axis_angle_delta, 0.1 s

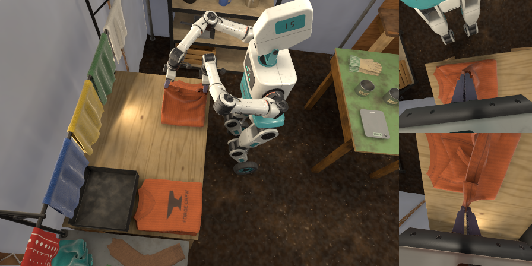R 604 -73 992, 26 -1 -97, 18 98 4, 7. L 374 -25 989, 0 0 -100, 18 98 0, 3. Base. Camera 582 924 2304, -10 -45 -89, -99 10 6

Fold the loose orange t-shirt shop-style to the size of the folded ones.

right position: -0.4 -1.8 -1.1; rotation: 0.98 -0.20 0.09 0.7; gripper: 0.7
left position: -0.3 -1.6 -1.2; rotation: -0.83 -0.43 0.37 0.2; gripper: 0.0
base: 0.0 0.0 0.0
